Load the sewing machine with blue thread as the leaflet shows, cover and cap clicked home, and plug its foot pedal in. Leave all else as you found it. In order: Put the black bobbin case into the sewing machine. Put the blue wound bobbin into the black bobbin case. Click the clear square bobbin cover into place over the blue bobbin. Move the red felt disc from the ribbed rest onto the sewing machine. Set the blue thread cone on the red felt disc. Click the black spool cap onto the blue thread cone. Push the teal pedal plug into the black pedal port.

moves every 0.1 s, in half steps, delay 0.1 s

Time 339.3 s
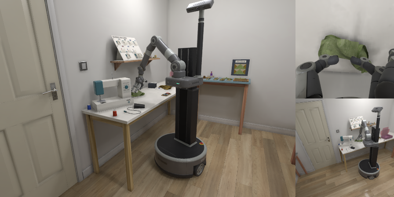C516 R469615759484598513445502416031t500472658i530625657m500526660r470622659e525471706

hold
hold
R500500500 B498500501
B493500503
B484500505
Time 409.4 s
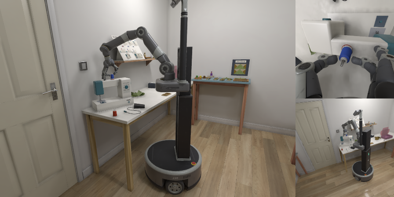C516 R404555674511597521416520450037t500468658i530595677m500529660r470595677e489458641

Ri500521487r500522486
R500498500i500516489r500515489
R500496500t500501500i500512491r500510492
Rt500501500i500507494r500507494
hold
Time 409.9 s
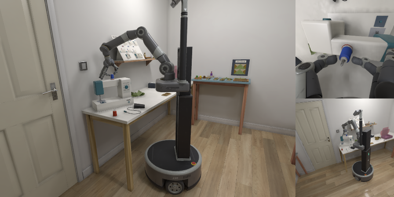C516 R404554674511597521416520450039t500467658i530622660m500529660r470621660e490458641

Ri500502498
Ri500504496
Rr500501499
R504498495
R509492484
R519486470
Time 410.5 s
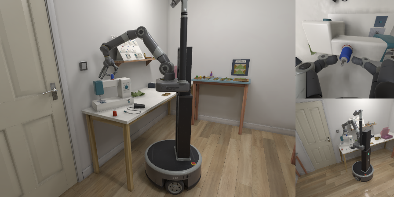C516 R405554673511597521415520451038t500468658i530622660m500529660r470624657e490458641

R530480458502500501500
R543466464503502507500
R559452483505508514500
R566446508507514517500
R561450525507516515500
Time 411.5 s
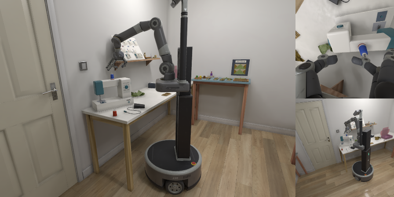C516 R427535673498596529406508466038t500468658i530622660m500529660r470625657e520442630

hold
hold
hold
R500498500 B499500504
B495500516
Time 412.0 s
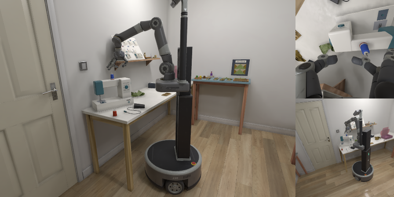C516 R428535673498596529406508467038t500468658i530622660m500529660r470625657e522442629

B489500533
R502498497 B483499549
R501498496 B480499560
B478499564
B478499564
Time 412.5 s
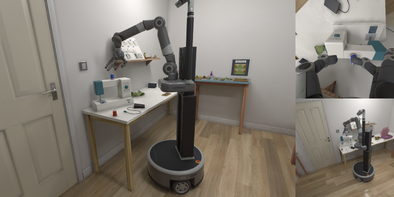C516 R429534651493596529413508452038t500468658i530622660m500529660r470625657e527442624

B479499561
B482499552
B487499538
R499502502 B493500521
R498502503 B495500506
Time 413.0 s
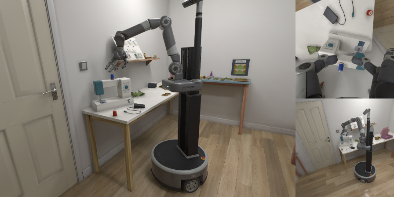C516 R435534626488595527424508436038t500468658i530622660m500529660r470625657e538442618

B487500500
B472500499
R508496503 B458500499
B449500500
B445500500
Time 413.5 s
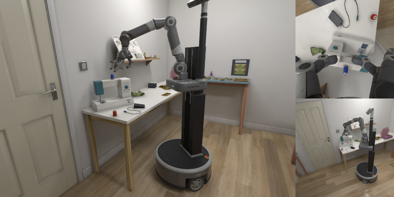C516 R446534629488596527424509436038t500468658i530622660m500529660r470625657e549442621

B448500500
B455500500
B467500500
R496502499500500500500 B482500500
B495500498
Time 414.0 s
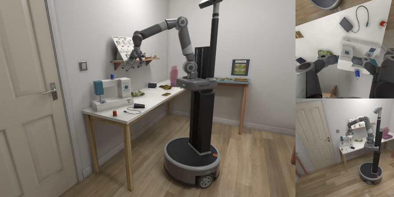C516 R471534637487596527424508436038t500468658i530622660m500529660r470625657e574442628

B500500492
B501500482
B500500471
B500500462
B500500453
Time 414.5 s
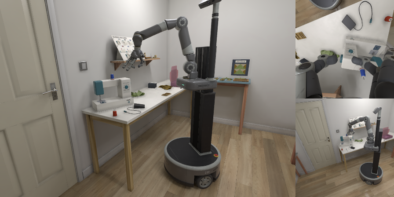C516 R472534646489596528420508441038t500468658i530622660m500529660r470625657e575442630

R500500503 B500500446
B500500439
B500500434
B500500429
B500500425
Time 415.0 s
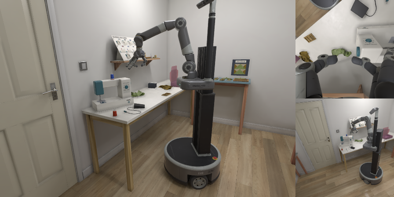C516 R479534678496596529409508460038t500468658i530622660m500529660r470625657e575442638

R502500501 B500500422
B500500420
B500500420
B500500421
B500500423
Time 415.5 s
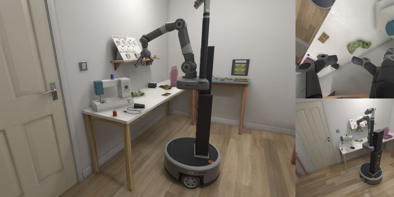C516 R498534715505596529401508489038t500468658i530622660m500529660r470625657e579442649

B500500426
B500500431
B500500437
B500500443
B500500450
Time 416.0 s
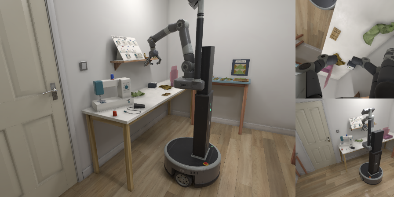C516 R524534743512596527402508516038t500468658i530622660m500529660r470625657e584442658

R498500499 B500500459
B500500468
B500500477
B500500486
R498500499
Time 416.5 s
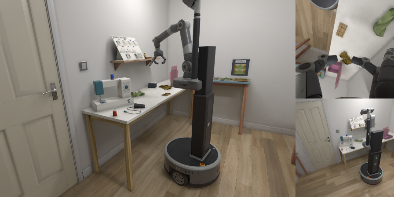C516 R539534753515596525404508529038t500468658i530622660m500529660r470625657e588442662

hold
hold
hold
R509508511
R519518521502502501500
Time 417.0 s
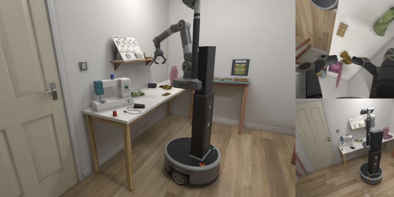C516 R539535753515596525405508529038t500468658i530622660m500529660r470625657e588442662

R533532536
R544542552503502502500
R556552565503502502500
R563560573503504502500
R567564578505504504500
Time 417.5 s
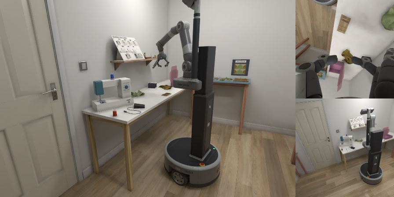C516 R551546767515595526405506531038t500468658i530622660m500529660r470625657e588443668

R569566579505502504500
R570564578506502502500
R569564579506504502500
R569564579505504504500
R569566579506502505500
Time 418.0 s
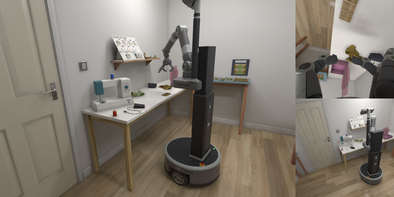C516 R568562786514595529406503534038t500468658i530622660m500529660r470625657e588449684

R570566580508502503500
R569564579506504502500
R567564578506504502500
R569564579506502502500
R569564579506502502500
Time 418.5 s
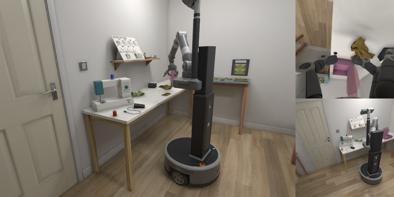C516 R589582810513594532407500538038t500468658i530622660m500529660r470625657e592461704

R567564581508504503500
R567566581508504503500
R569566579506504502500
R567564578506502502500
R563562577506502502500
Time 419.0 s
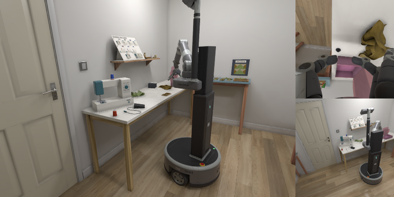C516 R606598829512593535409496541038t500468658i530622660m500529660r470625657e601480722

R560556571506502502500
R553550563506502502500
R544540552506502502500
R532532541506502502500
R522522531
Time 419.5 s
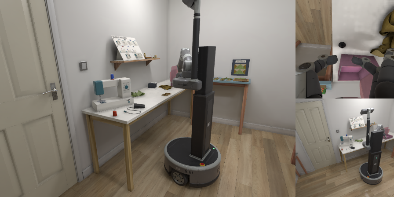C516 R623614848511592538410493543038t500468658i530622660m500529660r470625657e610503734

R513514519
R507506510503500500500
hold
hold
hold
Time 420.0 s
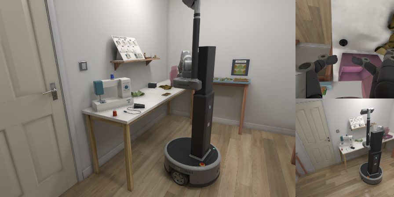C516 R626617852511591540410492543038t500468658i530622660m500529660r470625657e612511736

R500512500t500505500i500503497m500496501
R500528500
R499546502t500505500m500495500
R499554502t500504500m500495500
R500550500
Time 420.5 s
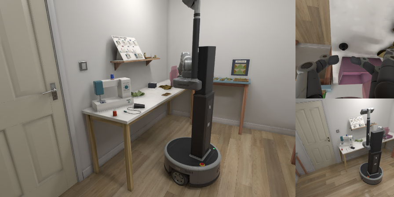C516 R625624852511591540410492543029t500472658i530621660m500525660r470625657e612515737

R502540501t500503500
R500530500t500501499i500503497m500495498r500498502
R500522500t500501500i500504496m500499500r500500501
R500510500t500501498i500503497m500496498r500499501
R500502500t500501500i500505496m500502501r500501500
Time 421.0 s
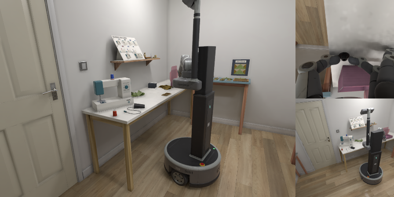C516 R626633852511591540410492543022t500475658i530620661m500520659r470624657e612522738

hold
hold
Rt500503500m500496500
Rt500505501m500495500
Rm500495500
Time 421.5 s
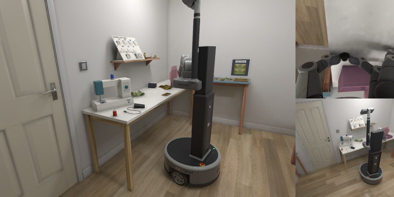C516 R626633852511591540410492543020t500477657i530623659m500520660r470624657e612523738

Rt500504500m500495500
Rt500503500m500500499
Rt500503500m500501500
Rt500501499i500501499m500495498r500498502
Rt500503497i500497502m500489495r500494505
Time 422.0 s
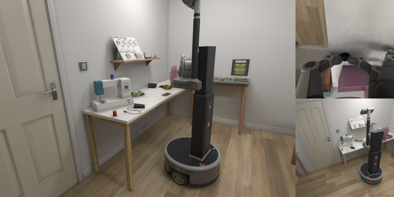C516 R626633852511591540410492543013t500482658i530623659m500518660r470625657e612523738

Rt500505496i500493506m500485492r500493506
Rt500504497i500491507m500489494r500492506
Rt500505498i500492506m500492497r500492506
Rt500506497m500491496r500492506
Rt500507497i500492506m500490496r500492505
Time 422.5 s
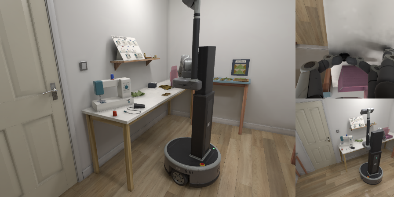C516 R625633852511591540410492543009t500481657i530616665m500514659r470615665e612523738

R503498500m500488494r500492505
R500484497t500507496r500492505
R495466494t500508496m500487494r500492505
R480444480500496497500t500507497m500489495r500492505
R461430465500490497500t500505498i500498501m500493497r500492504
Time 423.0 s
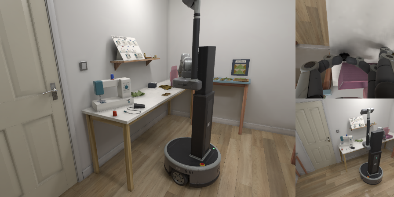C516 R625628851511591540410492543009t500482657i530609670m500514660r470603672e612519738

R443420449500486500500t500504498m500494497
R431418435499484502500t500505497m500493496
R427416427497484500500t500506497i500498501m500491496r500497501
R427418427498482499500t500507496i500497502m500490495
R426418429498482499500t500508496i500496502m500489494
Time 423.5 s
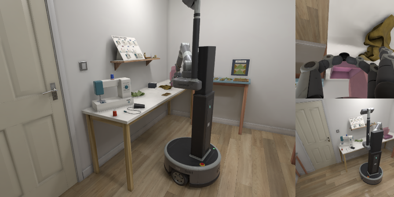C516 R608606835506591542405492530009t500482658i530606671m500514660r470595676e607489727

R424420428497482500500m500487493e493416438
R422424424497482500500
R420430423497482500500t500509495i500497501
R416436422497480500500i500496502
R415442419497480500500
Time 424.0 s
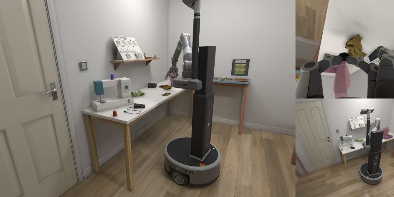C516 R589587817500591542401493514009t500482658i530602673m500514660r470594676e603466709

R414446418499480502500i500496502
R411446418499480502500
R411448418497480500500
R409450417497480500500
R408454416497480500500
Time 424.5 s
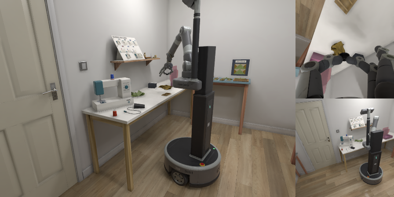C516 R563571792491591541400493494009t500482658i530597676m500514660r470594676e599452691

R408460416497480500500
R406464415498482499500
R406466415498482499500
R403468415499480502500t500508496i500498500m500489495
R405468416499482502500m500487494
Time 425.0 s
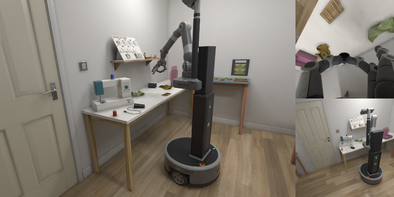C516 R537560769484591539403493476009t500482658i530596676m500514660r470594676e594444674

R405470416497484500500i500498500m500489494
R402474417497482500500t500507496m500490495
R402478417500484500500t500506497m500491496
R402480417500486500500t500505497m500493496
R401480418499486502500t500504498m500494497
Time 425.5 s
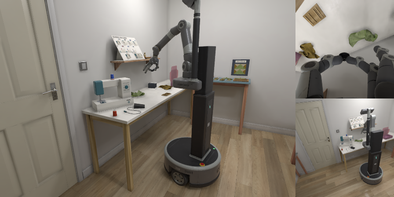C516 R510553746478591536408493461009t500482658i530594676m500514660r470594676e590442664

R401480418499484502500
R400480420500486500500
R397482421500488500500
R396484422499490502500
R397484423499492502500e458516524
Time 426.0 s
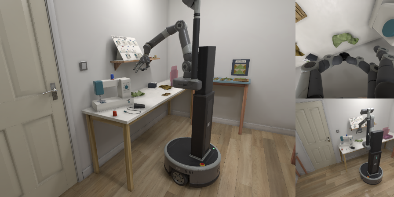C516 R485548726475591533413493451009t500482658i530594676m500514660r470594676e583443664

R396482425499492502500
R395482427499492502500i500501500m500493497
R394484425500494500500m500494497
R394484425500496500500
R392484427500496503500t500505497m500492496
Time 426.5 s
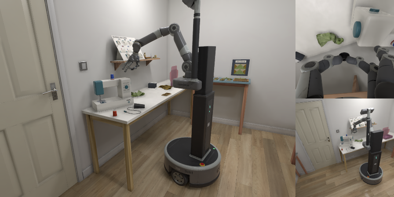C516 R453543703473591530417493445009t500482658i530595676m500514660r470594676e567449670

R393484430500496503500t500506497m500491496
R393484430t500505497m500492496
R392484431t500506497m500491496
R398486436t500507496m500490495
R411486446t500508496m500488494
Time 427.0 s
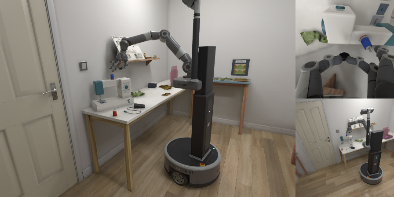C516 R423539684472591529418493444009t500482658i530595676m500514660r470594676e543462667

R426488456t500508495m500487493
R440490464t500508496m500489494
R457492474t500508495m500487493
R472494484t500508496i500499500m500489494
R486496492t500507496m500490495
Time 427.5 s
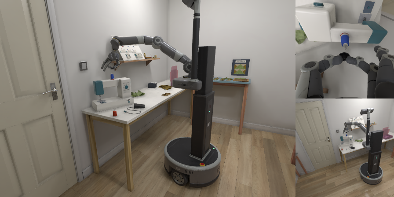C516 R406537674472591530418493444008t500482658i530595676m500514660r470594676e525478658

Rt500504498i500499501m500494497r500499500
hold
R502500501500502500500
R500500500r500501500
hold
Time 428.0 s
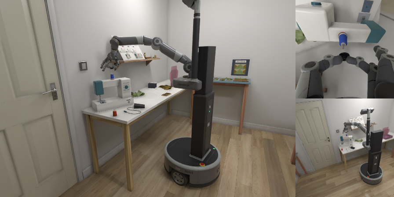C516 R405536673471591530418492444009t500482658i530594677m500514660r470593676e523480657

R500502500
R502514501
R502528501
R502532501
R502530501
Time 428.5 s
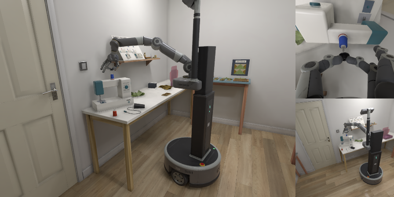C516 R405540673472591530417493444009t500482658i530594677m500514660r470594676e523480657

R500524500
R500518500
R499512502
R499514502500498500500t500505497i500501499m500492496
R499512502m500494497
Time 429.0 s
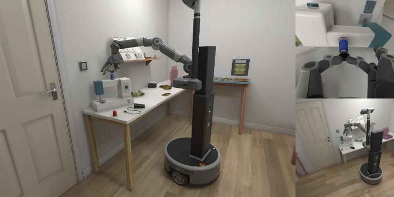C516 R405546673472591530417493444009t500482658i530594677m500514660r470594676e523480659

R500508500m500493497
R500508500t500505498m500494498
R500510500e499504509
R500510500
R500510500m500494497
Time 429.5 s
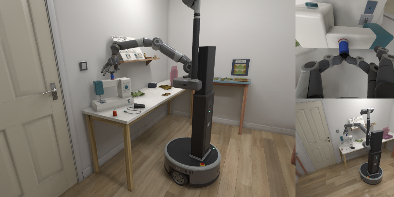C516 R405548673471591530418492444009t500482658i530595676m500514661r470594676e523481660

R498514499t500505497m500492496
R498516499t500506497m500491496
R498520499m500489495
R498522499t500507497m500488494
R498522499t500508497m500487494
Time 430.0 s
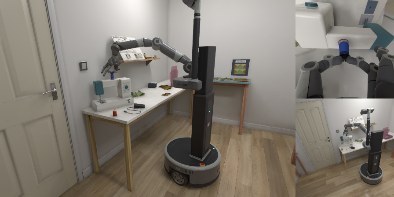C516 R405549673471591530418492443009t500482657i530595676m500514660r470594676e523481660

Rm500486493
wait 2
R498524499t500512495i500501500m500480489r500501499
R498528499t500513494m500477487
R498530499r500501500
R497534500i500499500
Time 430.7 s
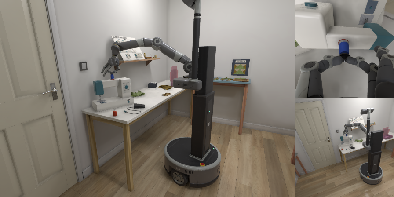C516 R405549673470591530418492443009t500482656i530596676m500514659r470595676e523481660

R498536499m500477487r500499501
R497540498
hold
hold
R497538498498502496500t500507497m500487494
R495536496t500500501m500499500
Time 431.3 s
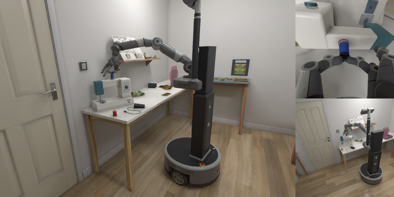C516 R405549673470590530418492443009t500482656i530594676m500515659r470595676e523481660

R495534496498500496500t500498500m500501500
R495530496t500497501m500502501
Rt500496502m500504502
Rt500495502
R496526495t500495503m500506503
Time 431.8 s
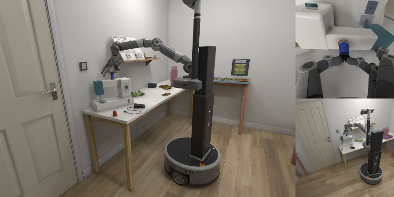C516 R405550673472591530418493444011t500481653i530595676m500515657r470595677e522482660

Rt500494504m500507504
R498522496t500492505i500505498m500512505r500506497
R499508494t500490507i500517491m500513506r500517491
R501492491t500488507i500520489m500515506r500523486
R514474473497498498500t500489507i500519488r500521486
R531466453492496497500t500491506i500515489m500500499r500514490
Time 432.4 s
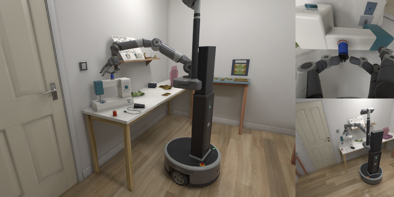C516 R405549672472592529418493444027t500475656i530608669m500526661r470609669e522482659

R549488429489494495500t500500501i500510492m500495498r500509493
R556528409486492492500t500505498i500507494
R551560406486490492500r500502498
R546576412486490492500t500505498r500501499e510490510
R543586420486492492500e499504512
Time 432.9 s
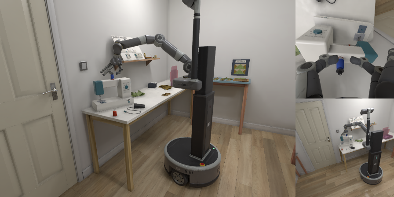C516 R416552652475595518421491439030t500472659i530624658m500524660r470624658e529472659

R538592424486492492500r500503497
R536598427487492493500
R536600430487492493500
R538600434489492492500
R537602435489492492500
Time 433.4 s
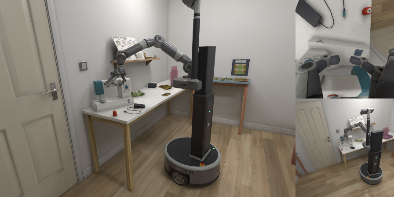C516 R426575632480598507425489435026t500474658i530624657m500524660r470623659e527476660

R537604438489492495500
R537602443489492495500e471542506
R534594450490494493500e471546506
R530584455492494494500
R525570462492496497500
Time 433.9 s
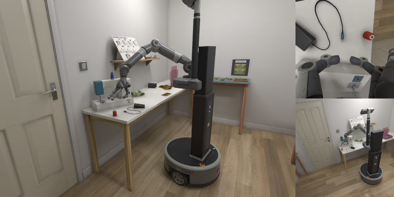C516 R437605614488599495429488430026t500475658i530624657m500524660r470623659e519486660

R522556469494496498500
R516540482497498498500
R508526489497498498500
R505512494
hold
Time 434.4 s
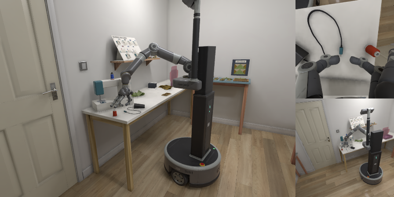C516 R442619606491599490431487429026t500475658i530624657m500524660r470623659e515494658

hold
hold
hold
R499498502
hold
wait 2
